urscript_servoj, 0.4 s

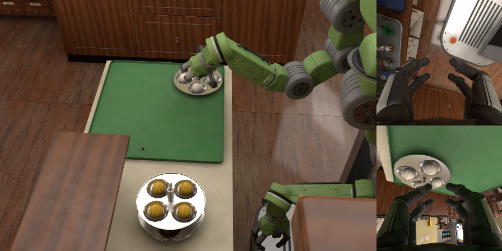R joints -17 -15 60 83 87 140 90, 518 -220 930, 35 -51 -79, 83 56 1, 26, tips 18 -21 147, 18 21 147, -18 21 147, -18 -21 147. L joints -4 -35 3 106 26 -89 50, 213 187 560, 0 0 -100, -94 -34 0, 39, tips 18 27 147, 18 -27 147, -18 -27 147, -18 27 147. Torso joints 643. Base. Camera 397 997 1889, 8 -70 -71, -99 -12 1
servoj([-0.2901, -0.2613, 1.0393, 1.4437, 1.5271, 2.4480, 1.5651]) # right
rq_move(203) # right
set_thumb([0.018, -0.021, 0.147]) # right
set_index([0.018, 0.021, 0.147]) # right
set_middle([-0.018, 0.021, 0.147]) # right
set_ring([-0.018, -0.021, 0.147]) # right
servoj([-0.0753, -0.6035, 0.0586, 1.8433, 0.4548, -1.5451, 0.8732]) # left
rq_move(177) # left
set_thumb([0.018, 0.027, 0.147]) # left
set_index([0.018, -0.027, 0.147]) # left
set_middle([-0.018, -0.027, 0.147]) # left
set_ring([-0.018, 0.027, 0.147]) # left
set_torso([0.643])
set_base([0.000, 0.000, 0.0000])

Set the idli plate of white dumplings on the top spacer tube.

servoj([-0.1035, -0.2324, 0.9337, 1.4830, 1.6222, 2.3451, 1.6252]) # right
rq_move(202) # right
set_thumb([0.019, -0.020, 0.147]) # right
set_index([0.018, 0.020, 0.147]) # right
rq_move(176) # left
set_thumb([0.018, 0.028, 0.147]) # left
set_index([0.018, -0.028, 0.147]) # left
set_middle([-0.018, -0.028, 0.147]) # left
set_ring([-0.018, 0.028, 0.147]) # left
set_base([0.000, 0.000, -0.0001])
